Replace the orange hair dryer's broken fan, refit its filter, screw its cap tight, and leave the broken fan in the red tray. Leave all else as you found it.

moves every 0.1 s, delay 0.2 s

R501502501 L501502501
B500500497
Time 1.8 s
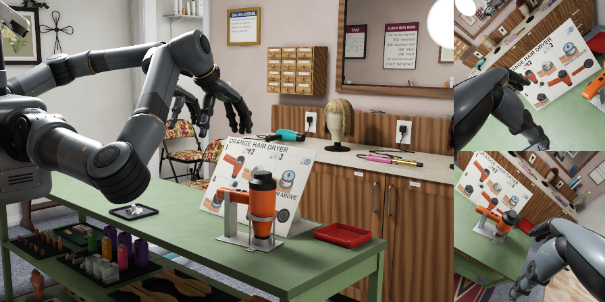C511 R496543552500600499573501568096t517487622i529606624m506607625r482607621e453552471 L468551647500600501427500432096t517513622i529394623m506393625r482393621e367510660

B500500489
B500500477
R502501500 L502501500 B500500465
L503501498 B500500456
B500500447
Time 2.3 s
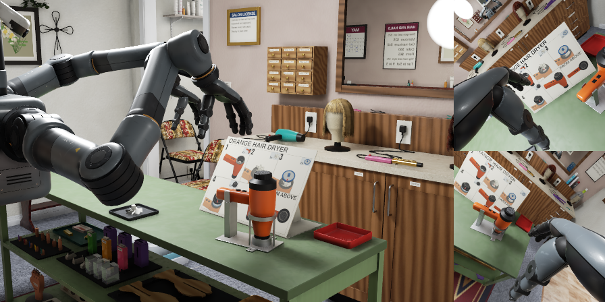C511 R496543543500600499577501564096t517487622i529606623m506607625r482607621e449552465 L473551640500600500423500436096t517513622i529394623m506393625r482393621e373510659

B500500439
R500501501 B500500432
R500501501 B501500424
R501501500 L502501500 B501500420
B501500419
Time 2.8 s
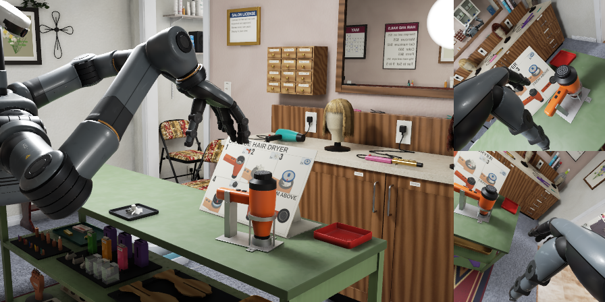C511 R489543506500600499591501542096t517487622i529606623m506607625r482607621e427553445 L492551605500600500409500458096t517513622i529394623m506393625r482393621e398510651

B500500420
R501501501 B499500421
B499500424
B500500428
B500500434
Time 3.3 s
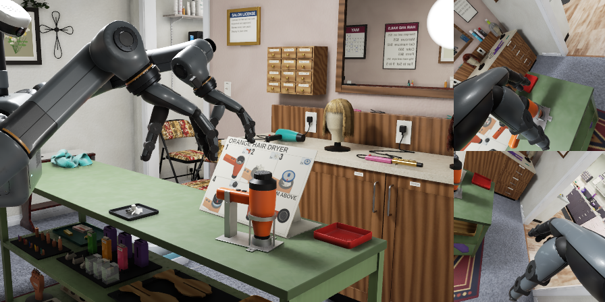C511 R470543466500600499599500514096t517487622i529606623m506607625r482607621e392553427 L503551560500600501401500486096t517513622i529394623m506393625r482393621e426510632

B500500441
R502501502 B500500449
B500500458
R494494513 L493497513 B500500468
B499500480
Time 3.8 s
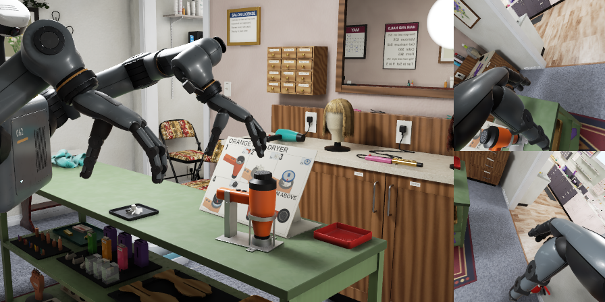C511 R453544442499600500600501494096t517487622i529606623m506607625r482607621e365553421 L503552527500600502400500507096t517513622i529394623m506393625r482393621e441510617

R500498508 L500501508 B499500491
R505503500 L504504501
B501500499
B501500497
B500500495
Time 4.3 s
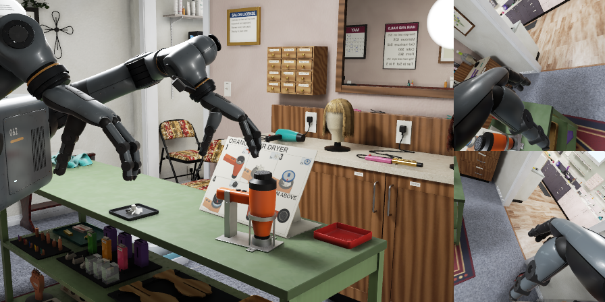C511 R450544441499600500600501491096t517487622i529606623m506607625r482607621e360552420 L502552525500600501400500509096t517513622i529394623m506393625r482393621e443510615

B500500493
B500500492
B500500490
B500500489
B500500488
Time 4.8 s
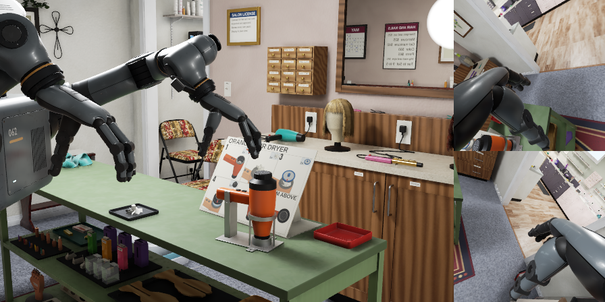C511 R447543439499600499599501489096t517487622i529606623m506607625r482607621e357552420 L501551522500600500401500512096t517513622i529394623m506393625r482393621e445510613

B500500487
B500500486
B500500485
B500500485
B500500484
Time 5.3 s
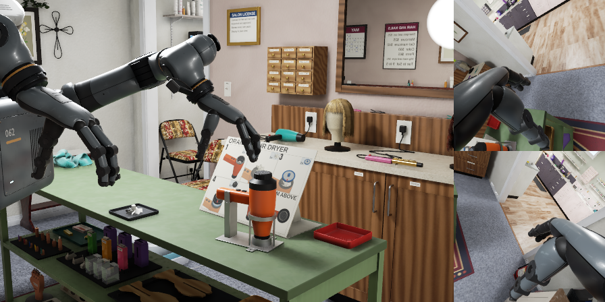C511 R440543434499600499599501483096t517487622i529606623m506607625r482607621e351552420 L499551514500600501402500517096t517513622i529394623m506393625r482393621e448510608

B500500484
B500500483
B500500483
B500500482
B500500482
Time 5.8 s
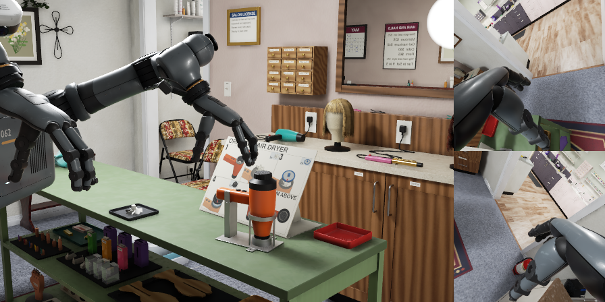C511 R434543429499600499597501477096t517487622i529606623m506607625r482607621e342552420 L497551505500600501403500523096t517513622i529394623m506393625r482393621e451510601

B500500482
B500500483
B500500483
B500500484
B500500484
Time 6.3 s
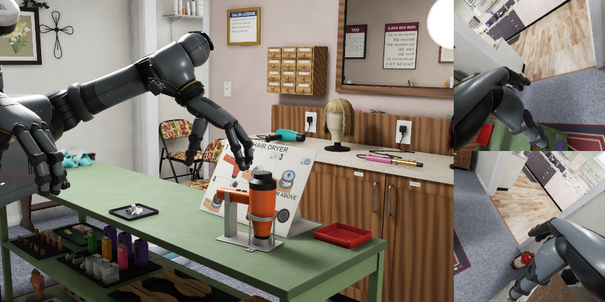C511 R425543423499600500595501470096t517487622i529606623m506607625r482607621e334552421 L493551495500600501405500530096t517513622i529394623m506393625r482393621e455510594

B500500485
B500500486
B500500487
B500500488
B500500489
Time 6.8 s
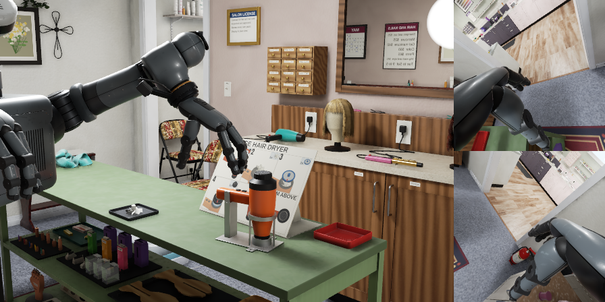C511 R418543419499600500594501466096t517487622i529606623m506607625r482607621e327552422 L490551487500600501406500535096t517513622i529394623m506393625r482393621e457510589

B500500491
B500500492
B500500493
B500500494
B500500496
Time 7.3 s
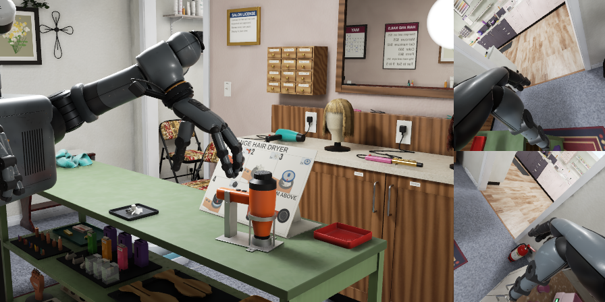C511 R414543417499600500593501462096t517487622i529606623m506607625r482607621e322552423 L488551483500600501407500538096t517513622i529394623m506393625r482393621e458510585

hold
hold
hold
L500501502
hold
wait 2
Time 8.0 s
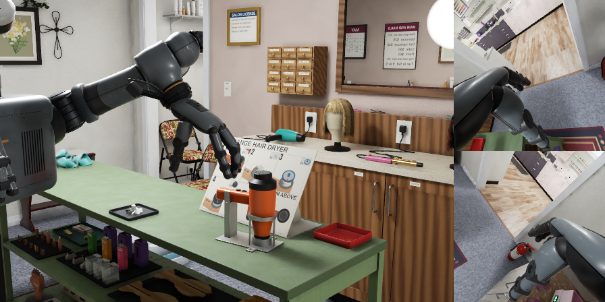C511 R413543417499600500592501462096t517487622i529606623m506607625r482607621e321552423 L488551482500600501408500539096t517513622i529394623m506393625r482393621e459510584

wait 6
L500501502
hold
hold
hold
hold
B501500500
B507500501
B517500502
B528500503
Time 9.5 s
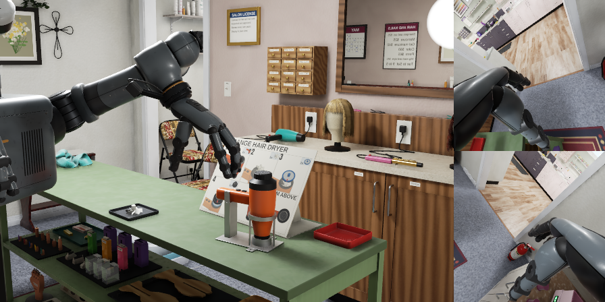C511 R413543417499600500592500462096t517487622i529606623m506607625r482607621e322552423 L488551482501600500408500538096t517513622i529394623m506393625r482393621e460510584

B538500504
B547500505
B554500505
B560500506
R501501501 B564500507
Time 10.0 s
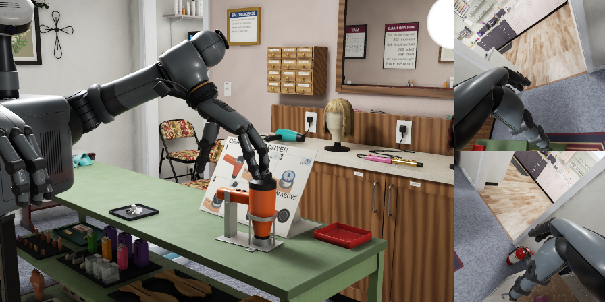C511 R433543410499600500593501463096t517487622i529606623m506607625r482607621e344552414 L507551476501600500407500537096t517513622i529394623m506393625r482393621e479510577

B565501507
B564501507
B561500505
B556500503
B551501508
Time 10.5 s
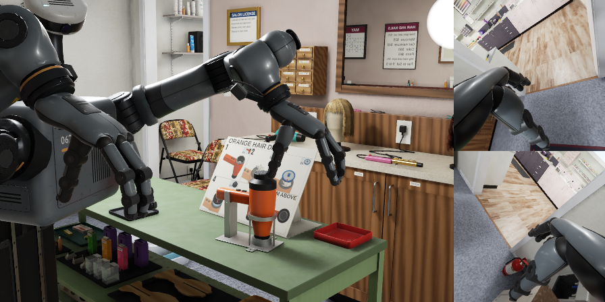C511 R472543398499600500594501465096t517487622i529606623m506607625r482607621e379552401 L544551466500600500406500535096t517513622i529394623m506393625r482393621e511510567

B543501509
B533500501
B521500497
B510500498
B502500502
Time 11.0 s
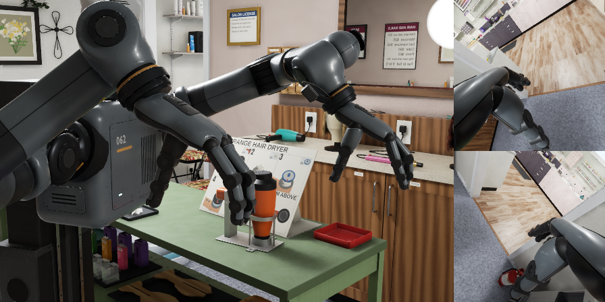C511 R495544392498600500594502467096t517487622i529606623m506607625r482607621e401554394 L566552462500600501406499533096t517513622i529394623m506393625r482393621e530510559

B499500509
B499500519
B500500529
R508502502 B500500537
L507504506 B500500544
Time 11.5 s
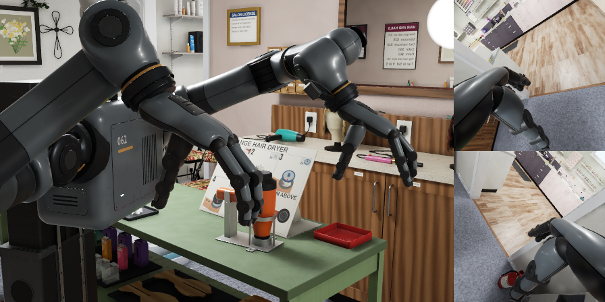C511 R498543395500600500596500471096t517487622i529606623m506607625r482607621e408553393 L566550467501600501404501529096t517513622i529394623m506393625r482393621e529510564

B500500550
R507500508 B500500557
R506501505 L505502504 B500500563
B500500568
B500500572
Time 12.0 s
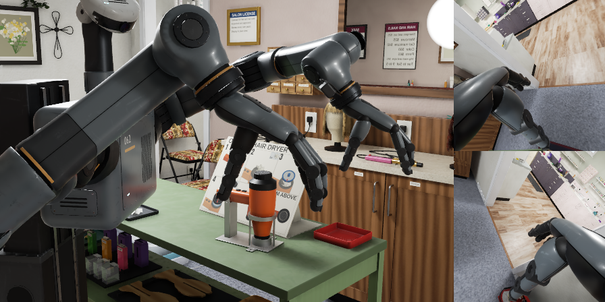C511 R520543411499600499599501488096t517487622i529606623m506607625r482607621e434551392 L574551494500600501401500512096t517513622i529394623m506393625r482393621e518511586

R499501499 B500500576
L497500498 B500500580
B500500582
B500500583
B500500583
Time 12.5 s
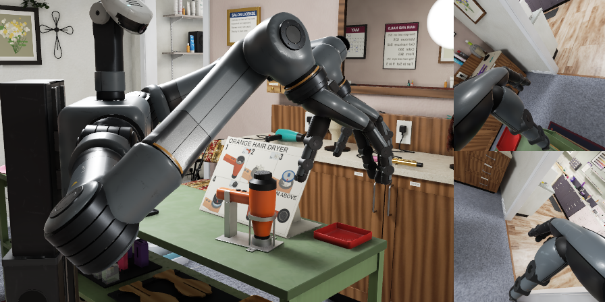C511 R548543444499600499599501517096t517487622i529606623m506607625r482607621e470554400 L577551538500600500401500484096t517513622i529394623m506393625r482393621e496510608

B500500584
B501501583
B501501579
B500501574
B499501569
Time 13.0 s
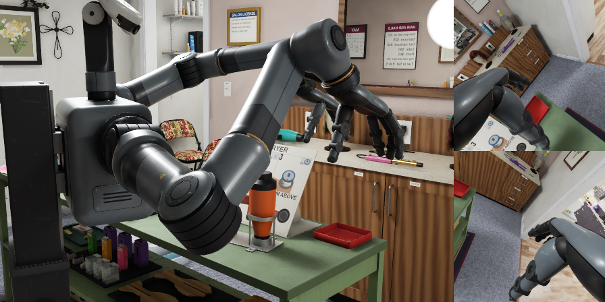C511 R565543483500600499589500546096t517487622i529606623m506607625r482607621e505552420 L563551583500600501411501455096t517513622i529394623m506393625r482393621e468510625

B499501564
R498499499 B500501558
B500501551
L505503502 B500501543
B500501536
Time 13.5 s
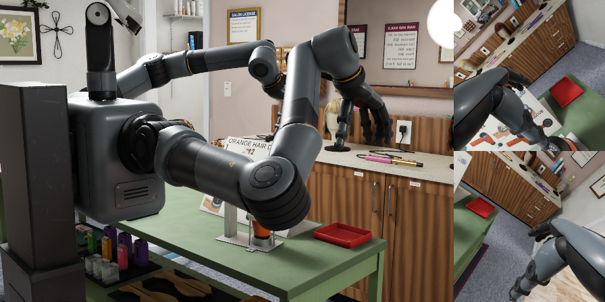C511 R570543522500600499574500567096t517487622i529606623m506607625r482607621e526552441 L543551617500600501426501433096t517513622i529394623m506393625r482393621e442510632

R500501499 B500501528
L500500499 B499501519
R501501500 B499501511
L503502499
hold
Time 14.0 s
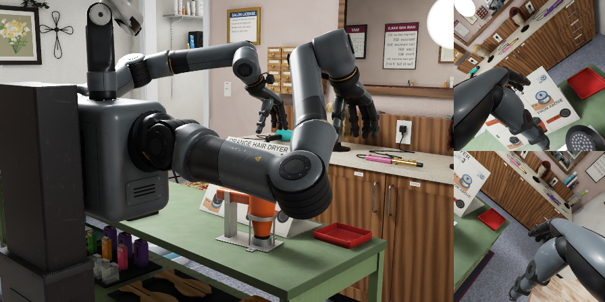C511 R569543535500600499567501574096t517487622i529606623m506607625r482607621e533552451 L533551628500600501433500426096t517513622i529394623m506393625r482393621e432510633

L502502501
hold
R500501501
hold
hold
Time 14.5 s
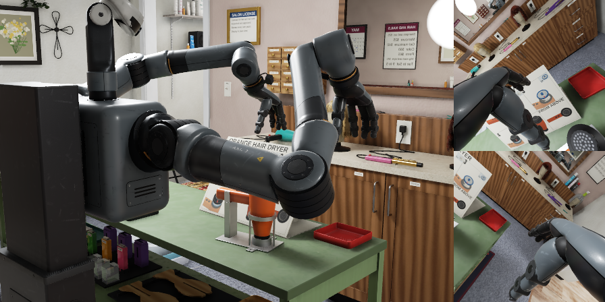C511 R570543535500600499567501574096t517487622i529606623m506607625r482607621e533553451 L533551628500600501433500426096t517513622i529394623m506393625r482393621e432510633

hold
B500500500
Lm500513500r500505501
Lm500539491r502527499
Li500501500m500556469r505559479
Lm500547455r504559453
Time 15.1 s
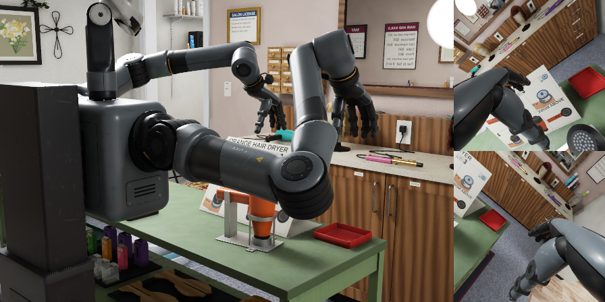C511 R570543535500600499567501574096t517487622i529606623m506607625r482607621e533553451 L533551628500600501433500426096t517513622i529394623m506401625r482396622e432510633

Lm500524461r502536449
hold
Lm500501492
Lr500500496
Lm500500499
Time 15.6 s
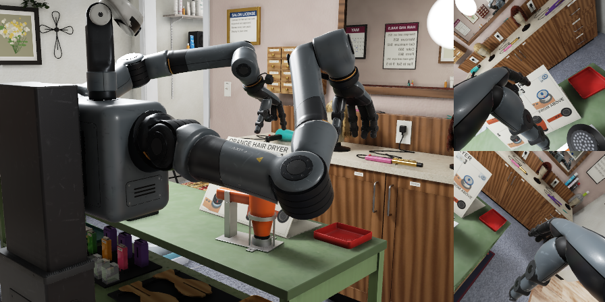C511 R570543535500600499567501574096t517487622i529606623m506607625r482607621e533553451 L533551628500600501433500426071t517513622i529395624m506456576r487460569e432510633

Rr500495501
Rr502473499
Rr505441478
Rr504441453
Rr502464448
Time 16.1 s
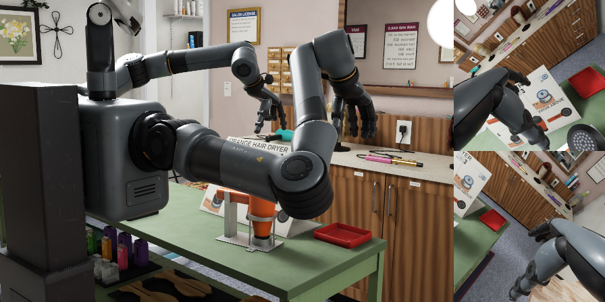C511 R570543535500600499567501574096t517487622i529606623m506607625r485576619e533553451 L533551628500600501433500426071t517513622i529395624m506456575r487460567e432510633

hold
Rr500499490
Rr500500497
R500502503500501500500t500504501i500496501m500496500 L501501503t500496501i499509501
R497503509500504500500t500510502i499491501m500490500 L500500509500499500500t500490502i499515502
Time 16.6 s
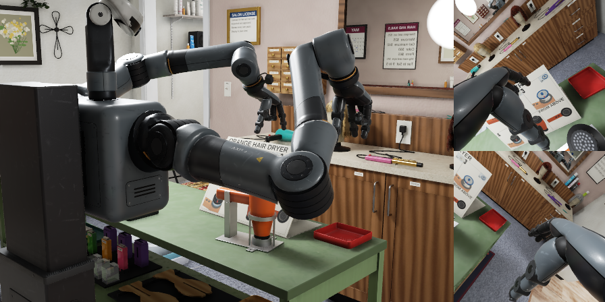C511 R570543535500600499567501574096t517487622i529606623m506607625r487540568e533553451 L533551628500600501433500426071t517513622i529395624m506456575r487460567e432510633

R492503517500508500500t500511501i499489501m500488500 L500498517500497500500t500489501i499515501
R487503526500512500500i499489500m500488500 L499495527500496500500t500488500i499513500
R482504535500516500500t500505500i500495500m500495500 L498490536499494500500t500488500i499511500
R477505544500520500500i500499500m500499500 L498485543499493500500t500487500i499512500
R475507547500521500500t500511501i500496500m500496500r500501498 L498484542500493500500t500486500i499512500
